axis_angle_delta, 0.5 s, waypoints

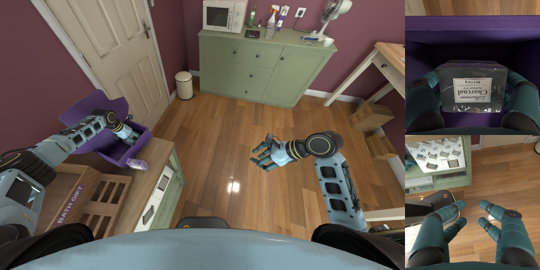R 367 -221 980, 22 48 -85, 91 -42 0, 22, tips 19 -19 131, 19 19 131, -19 19 131, -19 -19 131. L 551 397 840, 16 -8 -98, -43 -90 0, 86, tips 19 51 131, 19 -51 131, -19 -52 131, -19 50 131. Base. Head 0 54. Camera 125 1 1478, 58 0 -81, 0 -100 0

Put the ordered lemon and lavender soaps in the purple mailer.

right position: 0.0 0.0 0.0; gripper: 2.2; thumb: 0.0 -0.1 0.0; index: 0.0 0.0 0.0; middle: 0.0 0.1 0.0; ring: 0.0 -0.1 0.0
left position: -0.1 -0.1 6.6; rotation: 0.66 -0.69 0.30 0.1; thumb: 0.0 -0.1 0.0; index: 0.0 0.0 0.0; middle: 0.0 0.1 0.0; ring: 0.0 0.2 0.0
base: 0.0 0.0 0.0
